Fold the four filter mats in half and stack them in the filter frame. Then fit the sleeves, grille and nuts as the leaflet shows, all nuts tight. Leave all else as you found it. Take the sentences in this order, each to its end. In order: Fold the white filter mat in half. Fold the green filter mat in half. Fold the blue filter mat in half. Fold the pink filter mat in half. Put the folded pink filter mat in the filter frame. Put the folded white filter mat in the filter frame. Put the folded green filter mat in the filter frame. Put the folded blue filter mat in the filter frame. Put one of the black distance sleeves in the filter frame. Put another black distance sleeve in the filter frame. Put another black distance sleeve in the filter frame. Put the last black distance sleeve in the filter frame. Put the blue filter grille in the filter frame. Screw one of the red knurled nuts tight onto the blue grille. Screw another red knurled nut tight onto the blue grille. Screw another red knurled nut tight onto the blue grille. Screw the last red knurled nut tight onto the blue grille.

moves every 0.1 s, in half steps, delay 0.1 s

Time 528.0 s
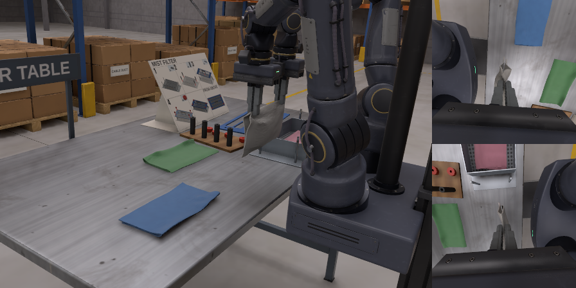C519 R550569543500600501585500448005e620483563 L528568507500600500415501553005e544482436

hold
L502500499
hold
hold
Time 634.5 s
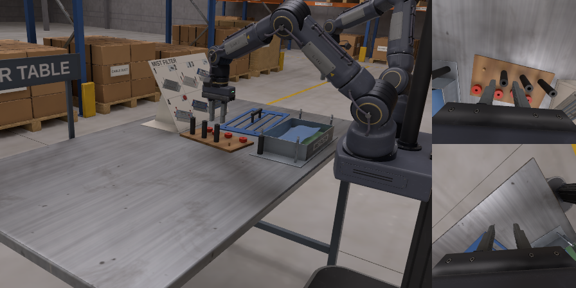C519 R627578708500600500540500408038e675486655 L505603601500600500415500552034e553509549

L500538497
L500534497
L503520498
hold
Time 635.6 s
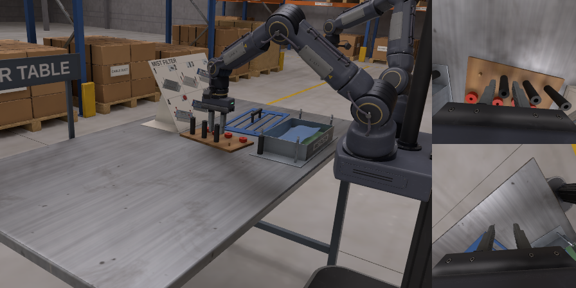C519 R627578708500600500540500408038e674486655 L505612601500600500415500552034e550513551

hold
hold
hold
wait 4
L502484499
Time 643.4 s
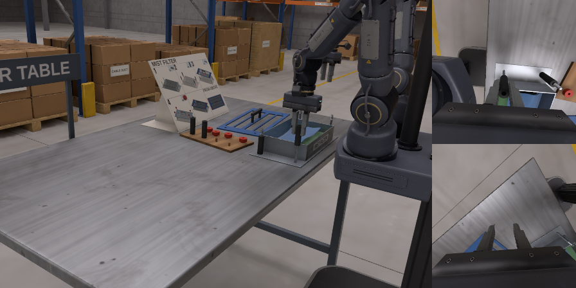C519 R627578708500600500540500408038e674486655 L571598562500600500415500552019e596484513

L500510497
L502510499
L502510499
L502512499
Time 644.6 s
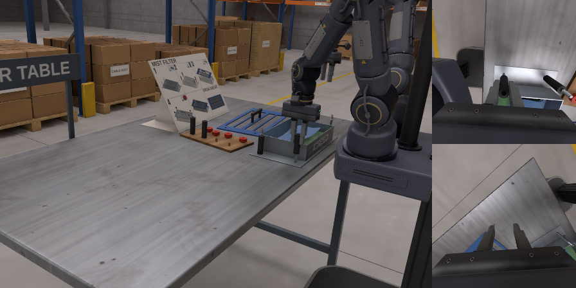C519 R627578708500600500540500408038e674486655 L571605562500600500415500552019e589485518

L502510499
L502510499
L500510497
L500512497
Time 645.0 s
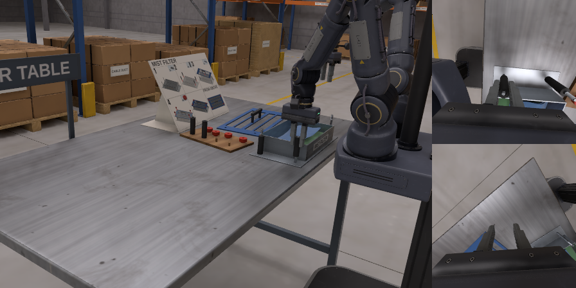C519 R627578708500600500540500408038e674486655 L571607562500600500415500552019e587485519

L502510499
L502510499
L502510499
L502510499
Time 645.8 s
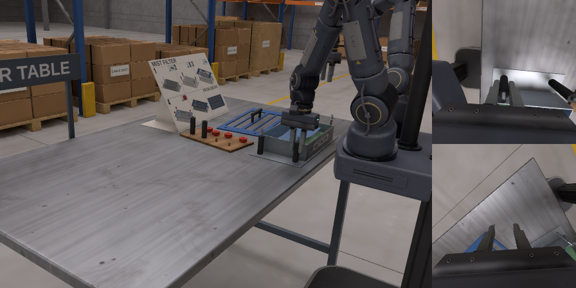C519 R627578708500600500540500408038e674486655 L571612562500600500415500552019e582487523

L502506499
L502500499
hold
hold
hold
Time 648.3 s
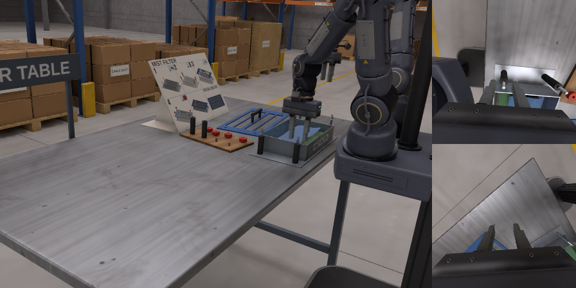C519 R627578708500600500540500408038e674486655 L571601562500600500415500552034e592484515

L502472499
L498480501
L494484505
L488486507
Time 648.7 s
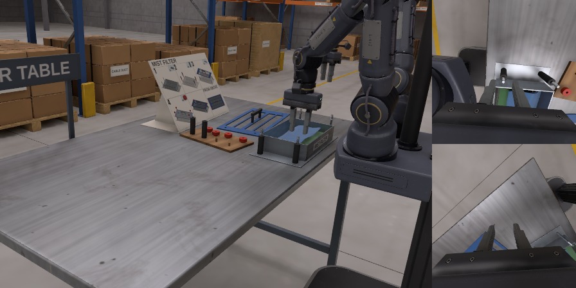C519 R627578708500600500540500408038e674486655 L570595562500600500415500552034e597483512

L479488512
L471488518
L463488524
L455488528
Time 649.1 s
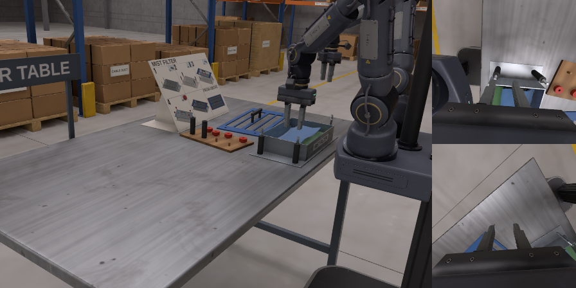C519 R627578708500600500540500408038e674486655 L565593566500600500415500552034e595484513

L450490530
L443490535501500502500
L439490538
L435490541
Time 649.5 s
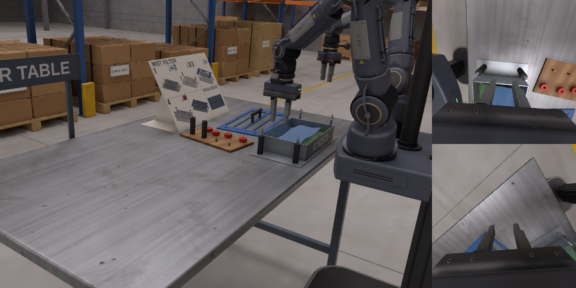C519 R627578708500600500540500408038e674486655 L554591573500600500415500552034e588485519

L435492541
L435494541
L437496540
L439498538
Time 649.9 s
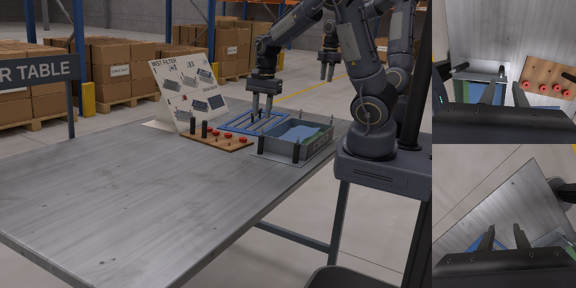C519 R627578708500600500540500408038e674486655 L540589582500600500415500553034e578488526

L442498536
L442498536
L442500536
L439502538
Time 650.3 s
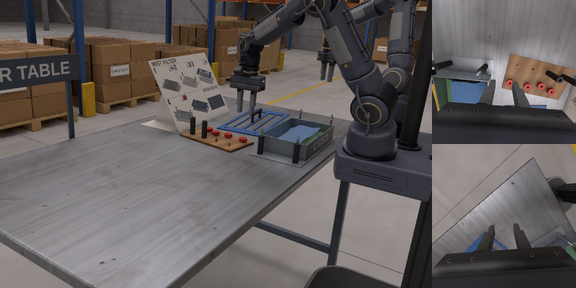C519 R627578708500600500540500408038e674486655 L527589590500600500415500552034e570492533

L437504540
L435506541
L437508540
L440508540
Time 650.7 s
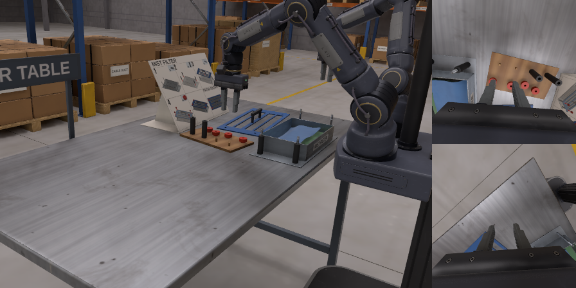C519 R627578708500600500540500408038e674486655 L514590599500600500415500553034e561499542

L443508537
L449510532
L455512528
L459512525
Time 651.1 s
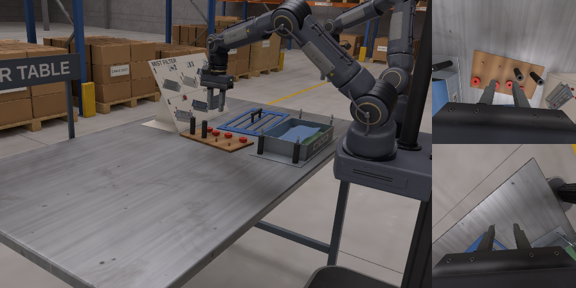C519 R627578708500600500540500408038e674486655 L502593606500600500415500553034e554508551

L466512522
L474512515
L482512509
L489514506
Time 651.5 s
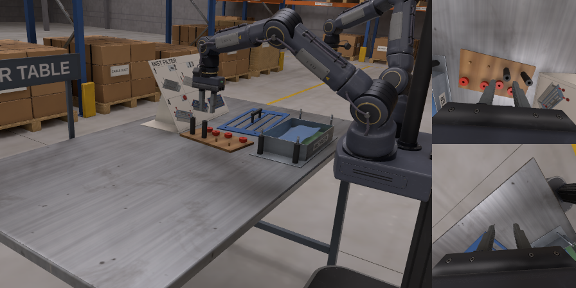C519 R627578708500600500540500408038e675486655 L495596611500600500415500553034e550516557

L496518501
L499522498
L500528497
L502534499
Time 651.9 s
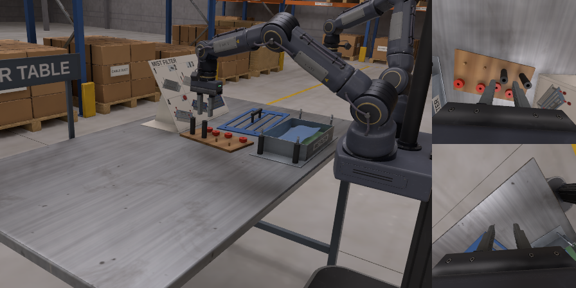C519 R627578708500600500540500408038e675486655 L494600612500600500415500553034e548519558

L502536499
L500536497
L502534496
L503532498
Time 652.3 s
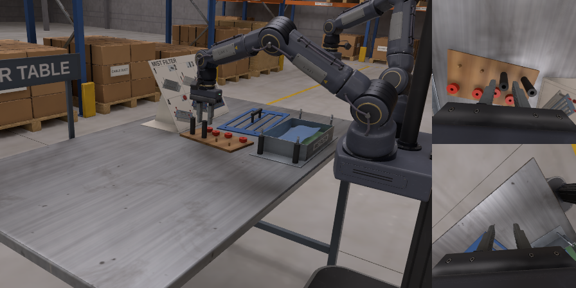C519 R627578708500600500540500408038e675486655 L494607611499600500415500552034e547522559

L502520499
hold
hold
hold
L502498499500500500475
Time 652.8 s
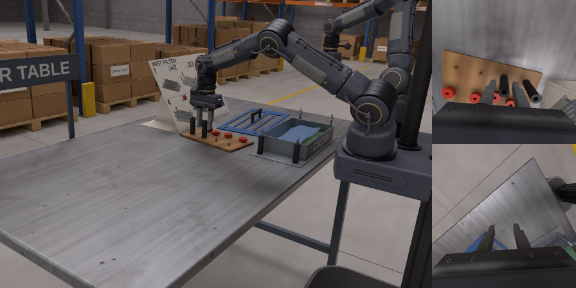C519 R627578708500600500540500408038e675486655 L494611611499600500415500553034e546523559

hold
L502498499
hold
hold
hold
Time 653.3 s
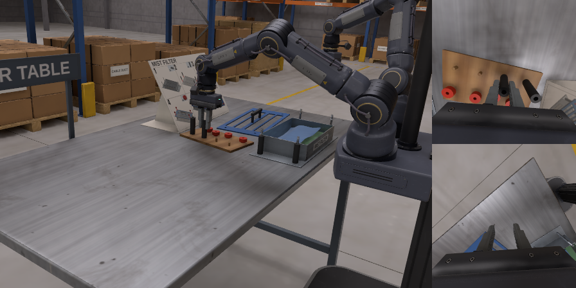C519 R627578708500600500540500408038e675486655 L494611611500600500415500553019e546523559

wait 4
L500484497
L500470497
L500460497
L502460496
L503458498
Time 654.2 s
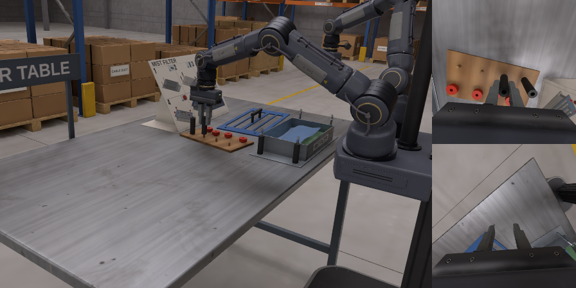C519 R627578708500600500540500408038e675486655 L494606611499600500415500552019e547521559

L502456499
L500458497
L500462497
L502468499
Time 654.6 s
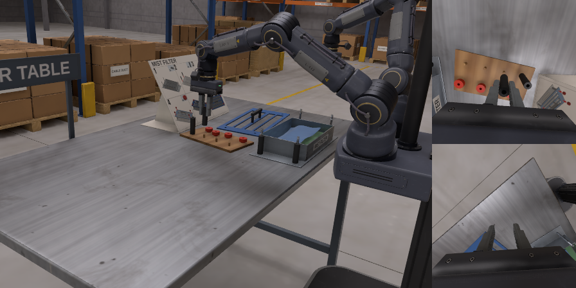C519 R627578708500600500540500408038e675486655 L494598611499600500415500553019e549518558

L504472499
L510476500
L520476502
L531478504
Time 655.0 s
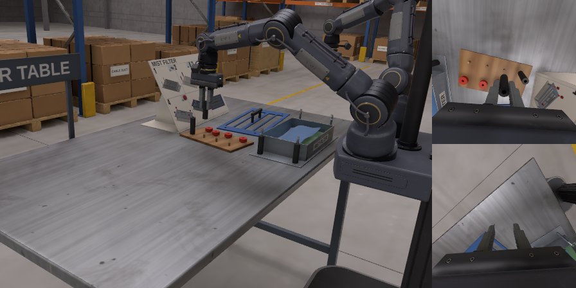C519 R627578708500600500540500408038e674486655 L495592611499600500415500552019e550516557

L539480505
L550482509
L557482511
L567482514
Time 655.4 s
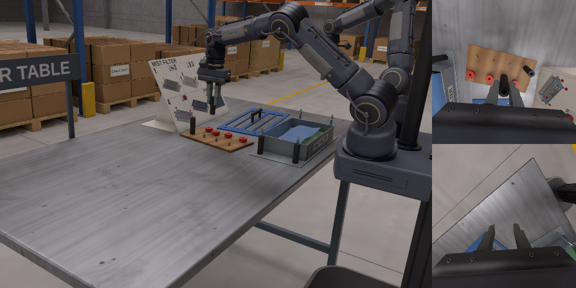C519 R627578708500600500540500408038e675486655 L502588613499600500415500552019e554510556

L571484513500500497500
L577486513
L578486515
L575488515
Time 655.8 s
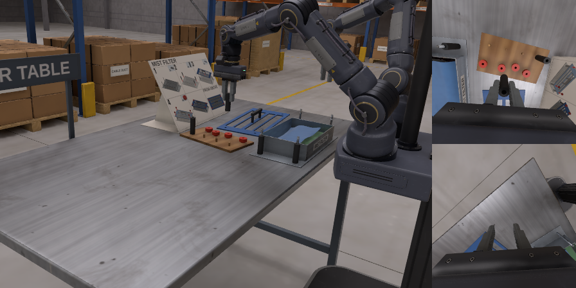C519 R627578708500600500540500408038e674486655 L517585616500600500415500553019e560503554

L575490515
L571492513
L564492510
L564494510
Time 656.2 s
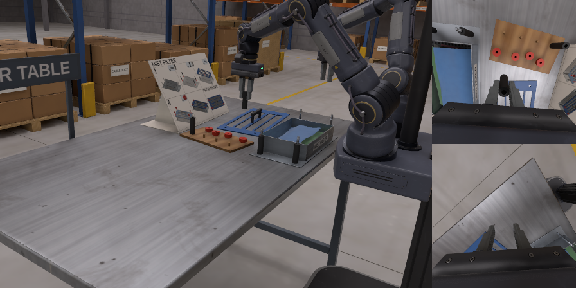C519 R627578708500600500540500408038e674486655 L532583619500600500415500552019e566498553

L566494512
L563496512
L566494512
L564494510
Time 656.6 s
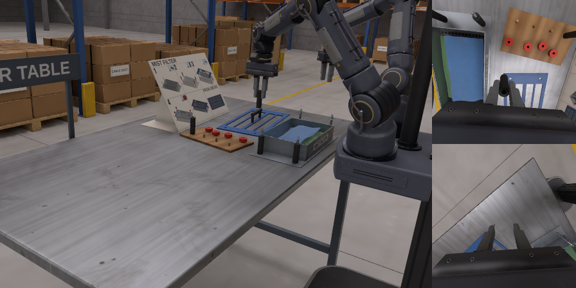C519 R627578708500600500540500408038e674486655 L545582622500600500415500552019e570495553

L564494510
L566496512
L566496512
L563496512
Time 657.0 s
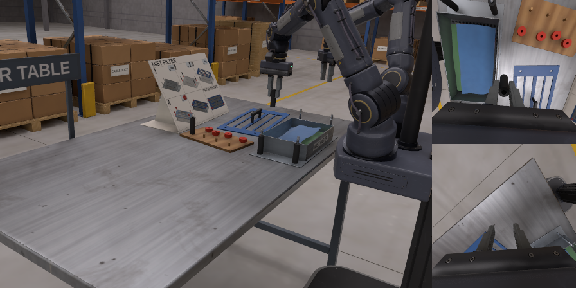C519 R627578708500600500540500408038e674486655 L559581625500600500415500552019e575492554

L564494510
L561496510
L563496512
L561498510
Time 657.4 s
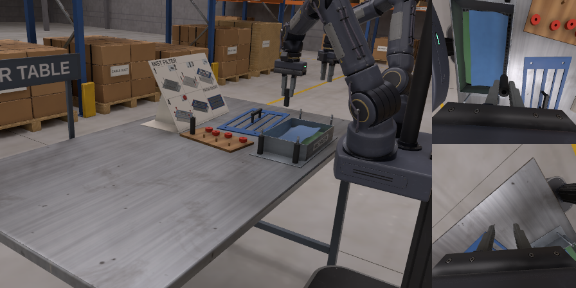C519 R627578708500600500540500408038e674486655 L572581628500600500415500552019e579490556

L560496508
L556496509
L557496511
L556498509
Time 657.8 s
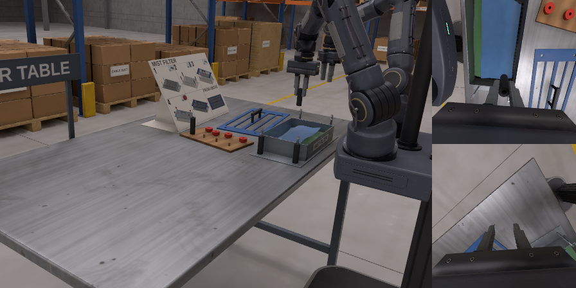C519 R627578708500600500540500408038e674486655 L584580630500600500415500552019e583489559

L555498508
L552498508
L550498509
L549498507
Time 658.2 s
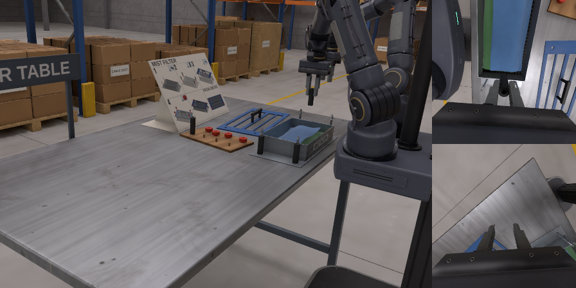C519 R627578708500600500540500408038e674486655 L596580633500600500415500552019e587489562

L546498507
L546498507
L543498507
L541498506
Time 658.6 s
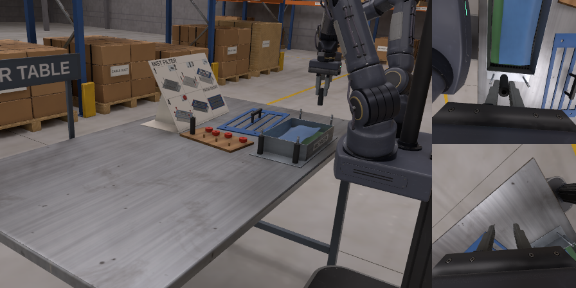C519 R627578708500600500540500408038e674486655 L606580635500600500415500552019e590489565

L538498506
L537498504
L534498504
L531498504
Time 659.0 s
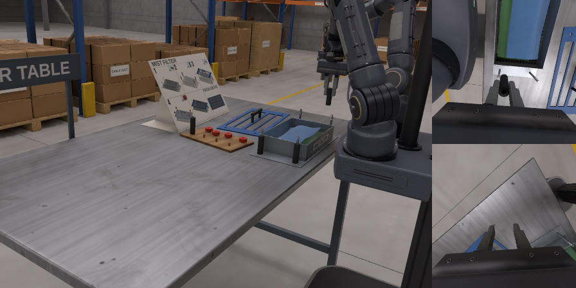C519 R627578708500600500540500408038e674486655 L614580637500600500415500552019e593489568

L528498503
L518498501
hold
hold
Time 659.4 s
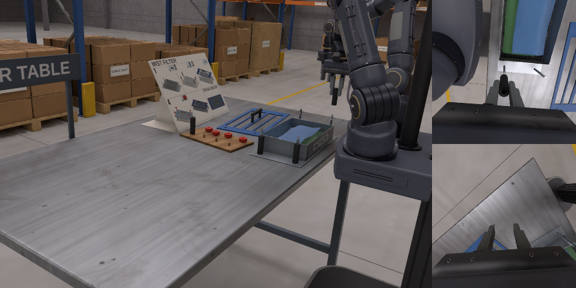C519 R627578708500600500540500408038e674486655 L619580638500600500415500553019e596489570

hold
hold
L500506497501500502500
L500514497
L499520498
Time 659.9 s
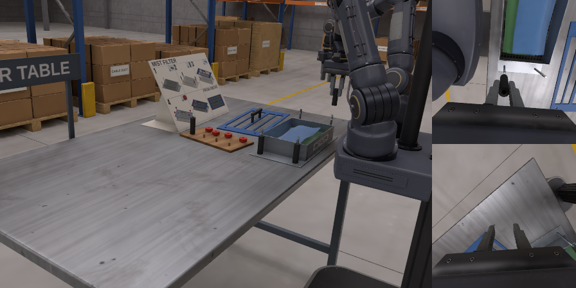C519 R627578708500600500540500408038e674486655 L619581638500600500415500553019e596489570

L499522498
L500524500
L500524500
L499520498
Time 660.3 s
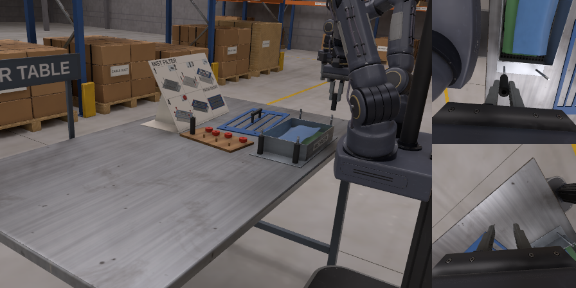C519 R627578708500600500540500408038e674486655 L619586638500600500415500553019e596490572

L499516498
L500508497
hold
hold
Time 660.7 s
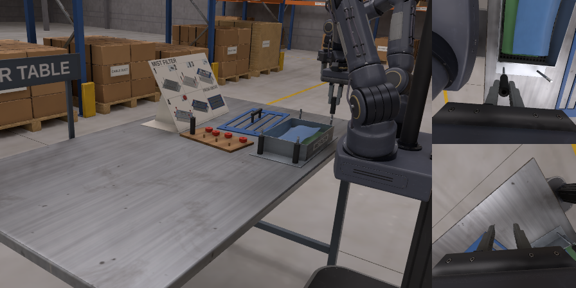C519 R627578708500600500540500408038e674486655 L619588638500600500415500553019e596491574

L502500499
L502504499
L503508498
L502510496
L500510497
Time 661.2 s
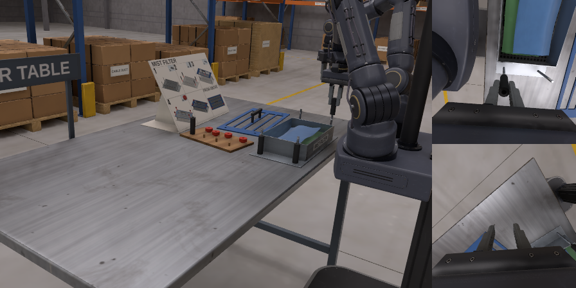C519 R627578708500600500540500408038e674486655 L619590638500600500415500553019e596491574

L500510497
L500510497
L500510497
L500510497
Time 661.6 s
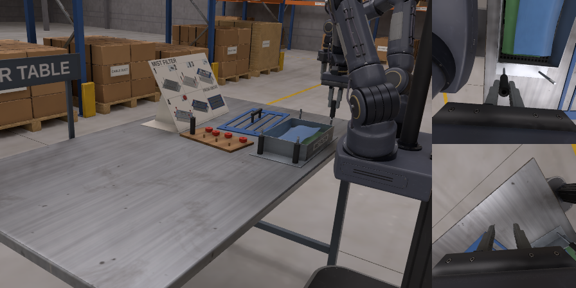C519 R627578708500600500540500408038e674486655 L619592638500600500415500553019e596492576

L500510497
L500510497
L500510497
L500510497
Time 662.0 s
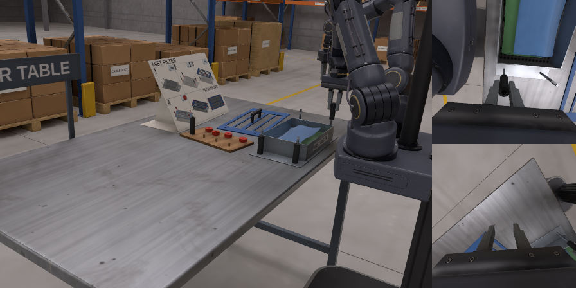C519 R627578708500600500540500408038e674486655 L619595638500600500415500553019e596493577

L500510497
L500510497
L500510497
L500512497
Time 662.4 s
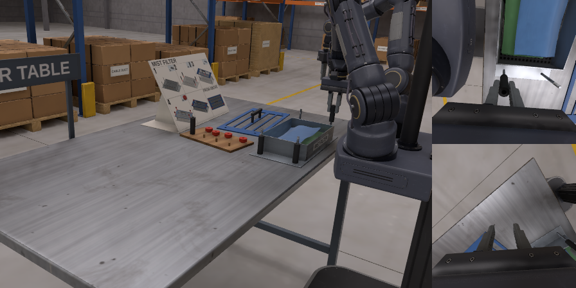C519 R627578708500600500540500408038e674486655 L619597638500600500415500553019e596493578

L500510497
L500510497
L500510497
L500510497
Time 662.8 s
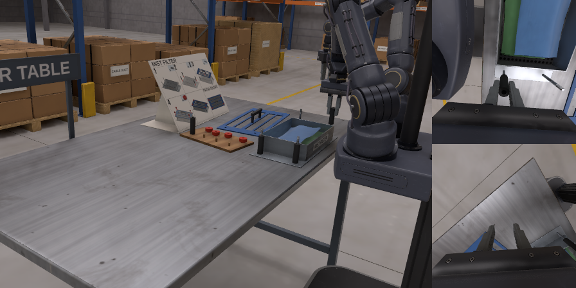C519 R627578708500600500540500408038e674486655 L619600638500600500415500553019e596494579

L500510497
L500510497
L500510497
L500510497
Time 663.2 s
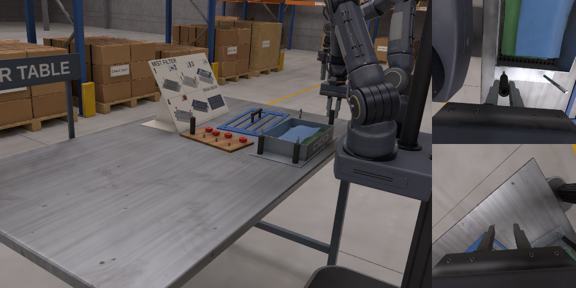C519 R627578708500600500540500408038e674486655 L619602638500600500415500553019e596495580

L500510497
L500510497
L500510497
L502510496
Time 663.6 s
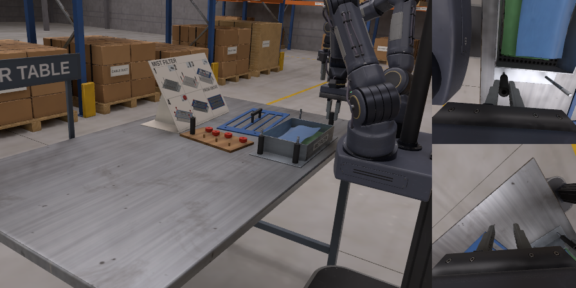C519 R627578708500600500540500408038e674486655 L619604639500600500415500553019e596496582

L502510496
L500510497
L500512497
L500510497
